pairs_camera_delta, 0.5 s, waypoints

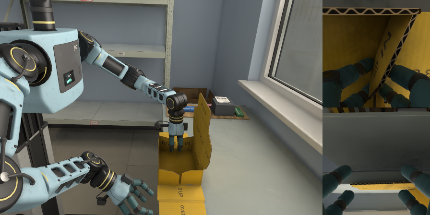R -48 304 672, 75 61 27, -1 -39 92, 60, tips 18 -38 131, 19 38 131, -19 38 131, -19 -38 131. L 63 180 961, 0 92 39, 0 -39 92, 0, tips 18 5 130, 19 -8 130, -19 -5 130, -19 8 130. Base. Camera 1331, 3 -92 -38

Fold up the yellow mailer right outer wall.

R: position x=+32 y=+32 z=+19 rotation rx=+0.3 ry=+3.2 rz=-9.9 grip=-1 thumb thumb_x=+0 thumb_y=+0 thumb_z=+0 index index_x=+0 index_y=+0 index_z=+0 middle middle_x=+0 middle_y=+0 middle_z=+0 ring ring_x=+0 ring_y=+0 ring_z=+0 | L: position x=+1 y=+11 z=+4 rotation rx=-0.2 ry=+0.0 rz=-0.5 grip=+1 thumb thumb_x=+1 thumb_y=-14 thumb_z=-7 index index_x=+0 index_y=+21 index_z=-11 middle middle_x=+0 middle_y=+20 middle_z=-12 ring ring_x=+0 ring_y=-20 ring_z=-11 | base forward=-1 left=+0 turn_left=+0.0
